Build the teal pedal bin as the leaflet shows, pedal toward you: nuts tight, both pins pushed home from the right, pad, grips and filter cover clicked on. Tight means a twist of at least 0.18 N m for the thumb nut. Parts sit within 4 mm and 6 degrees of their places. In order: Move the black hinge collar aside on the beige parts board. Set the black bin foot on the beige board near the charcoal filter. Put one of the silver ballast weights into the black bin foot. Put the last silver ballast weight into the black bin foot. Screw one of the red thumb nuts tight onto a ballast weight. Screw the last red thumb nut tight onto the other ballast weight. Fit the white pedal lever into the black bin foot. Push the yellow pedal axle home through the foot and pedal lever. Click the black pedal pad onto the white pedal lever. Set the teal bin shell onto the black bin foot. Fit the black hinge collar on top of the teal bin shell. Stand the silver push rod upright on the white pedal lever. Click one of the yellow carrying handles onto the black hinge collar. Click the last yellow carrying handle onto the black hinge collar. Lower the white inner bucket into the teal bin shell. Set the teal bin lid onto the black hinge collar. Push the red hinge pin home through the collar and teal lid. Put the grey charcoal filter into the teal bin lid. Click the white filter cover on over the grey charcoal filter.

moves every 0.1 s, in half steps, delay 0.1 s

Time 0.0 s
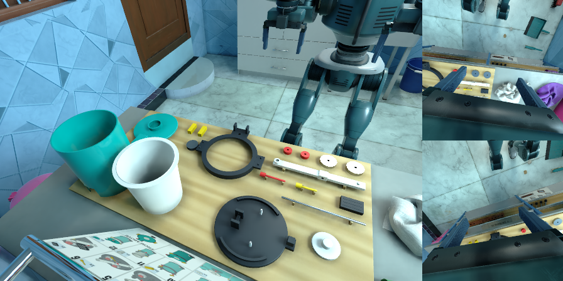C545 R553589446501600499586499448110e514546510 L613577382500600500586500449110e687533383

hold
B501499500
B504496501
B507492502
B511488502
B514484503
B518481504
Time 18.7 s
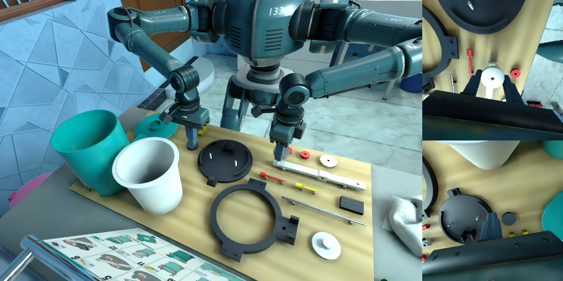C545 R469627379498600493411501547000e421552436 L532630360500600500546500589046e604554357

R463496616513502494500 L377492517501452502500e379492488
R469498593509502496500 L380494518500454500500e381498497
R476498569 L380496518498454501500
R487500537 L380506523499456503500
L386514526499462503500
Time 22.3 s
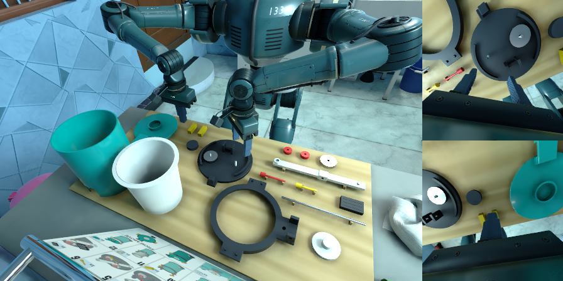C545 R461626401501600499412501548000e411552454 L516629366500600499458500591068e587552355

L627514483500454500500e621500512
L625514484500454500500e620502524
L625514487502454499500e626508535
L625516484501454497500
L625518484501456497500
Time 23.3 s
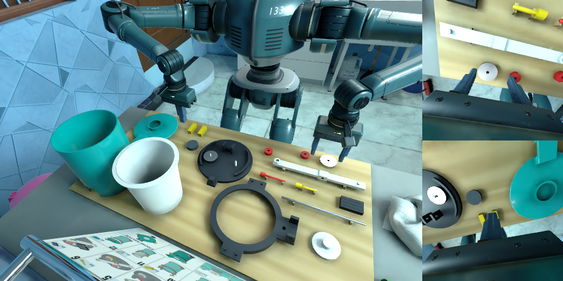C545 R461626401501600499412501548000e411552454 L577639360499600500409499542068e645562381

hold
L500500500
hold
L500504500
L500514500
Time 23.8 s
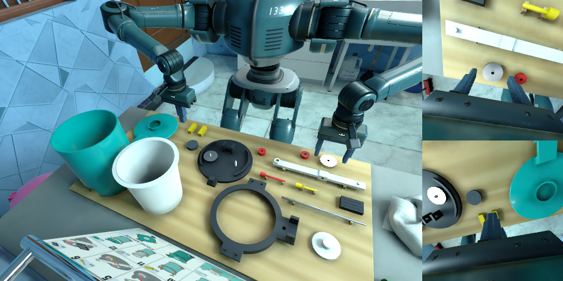C545 R461626401501600499412501548000e411552454 L577640360500600500409500542068e646562381

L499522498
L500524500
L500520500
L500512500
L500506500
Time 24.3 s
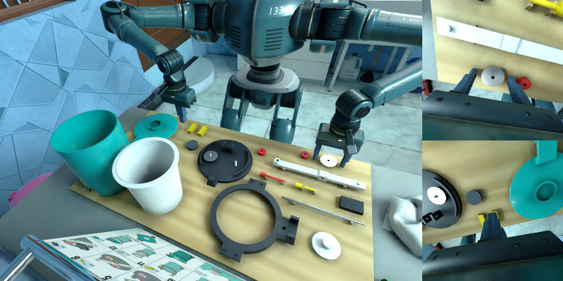C545 R461626401501600499412501548000e411552454 L577645360500600500409500542068e644563380

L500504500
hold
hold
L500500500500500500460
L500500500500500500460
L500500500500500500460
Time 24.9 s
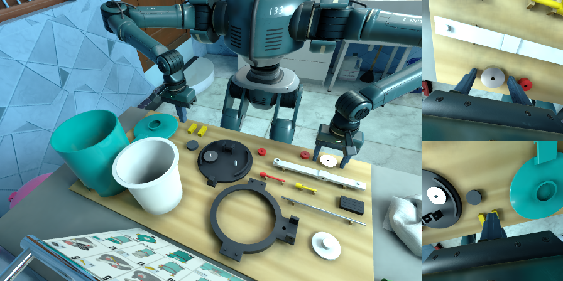C545 R461626401501600499412501548000e411552454 L577646360500600500409500542062e644563380

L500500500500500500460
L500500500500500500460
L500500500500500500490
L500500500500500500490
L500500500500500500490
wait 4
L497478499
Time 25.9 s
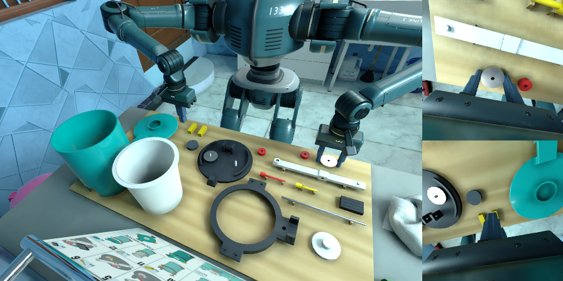C545 R461626401501600499412501548000e411552454 L577646360500600500409500542047e644563379

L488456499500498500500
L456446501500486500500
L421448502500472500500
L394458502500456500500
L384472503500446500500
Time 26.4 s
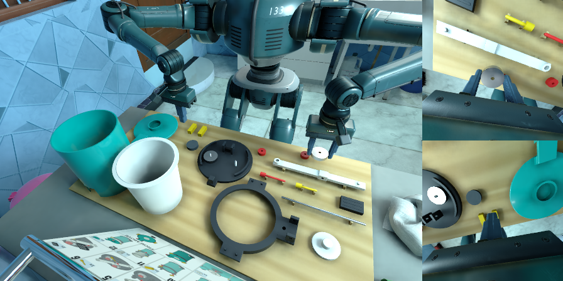C545 R461626401501600499412501548000e411552454 L562633360500600500403500523047e633558370

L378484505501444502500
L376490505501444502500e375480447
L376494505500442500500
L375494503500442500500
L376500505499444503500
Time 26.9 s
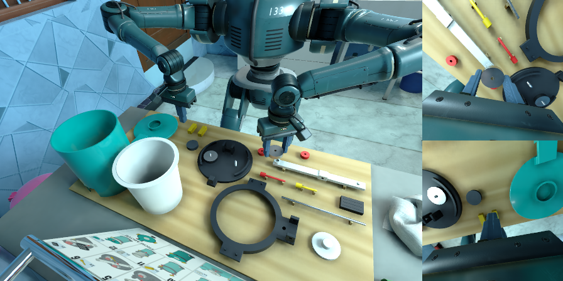C545 R461626401501600499412501548000e411552454 L527630360501600500405501469047e599554356

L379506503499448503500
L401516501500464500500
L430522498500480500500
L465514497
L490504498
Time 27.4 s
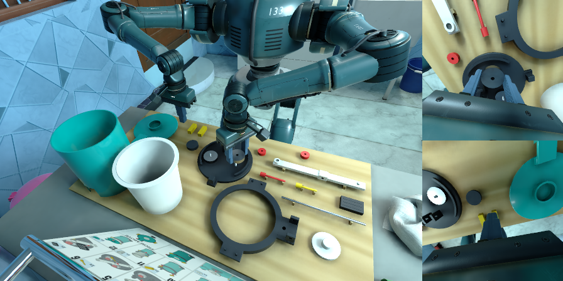C545 R461626401501600499412501548000e411552454 L504634360501600500418501443047e576558355

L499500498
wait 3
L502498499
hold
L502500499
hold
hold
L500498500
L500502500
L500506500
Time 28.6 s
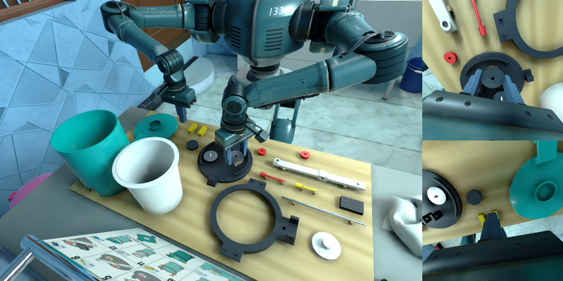C545 R461626401501600499412501548000e411552454 L504634360500600500418500443047e576558355

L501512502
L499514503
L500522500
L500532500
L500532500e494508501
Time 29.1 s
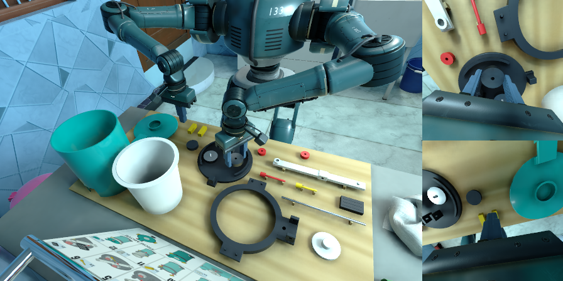C545 R461626401501600499412501548000e411552454 L505639360500600500418500443047e575561355

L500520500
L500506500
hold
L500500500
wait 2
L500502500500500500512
